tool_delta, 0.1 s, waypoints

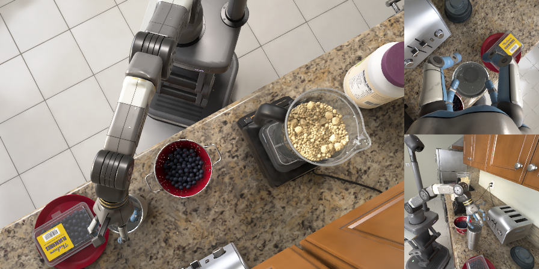R -186 891 -113, -15 81 -56, -55 41 73, 70, tips 0 -33 124, 34 0 123, 0 50 122, -48 0 124. Camera 1149, 2 99 11, 100 -2 0

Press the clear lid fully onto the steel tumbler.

R500498499501501500499t500500500i500500500m500499500r501500500
